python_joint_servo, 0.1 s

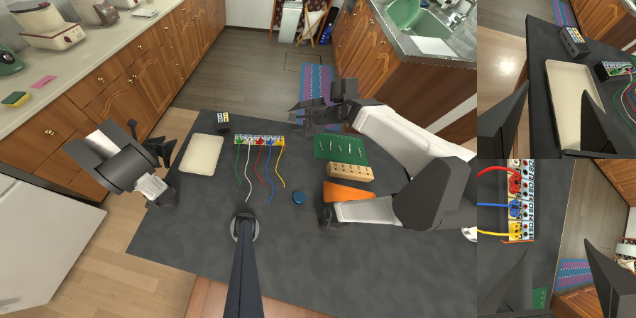R joints 12 -13 119 32 73 82, 391 -136 180, 56 42 -71, 67 28 69, 75. L joints -60 -18 153 47 27 107, 289 356 110, 77 -46 -45, -35 -89 30, 75. Camera -92 9 631, 53 7 -85, 13 -99 0
right.servo_j([0.207, -0.222, 2.080, 0.556, 1.265, 1.425])
right.gripper.move(0.075)
left.servo_j([-1.053, -0.310, 2.678, 0.812, 0.465, 1.870])
left.gripper.move(0.075)

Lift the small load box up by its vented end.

right.servo_j([0.362, -0.065, 1.882, 0.630, 1.395, 1.365])
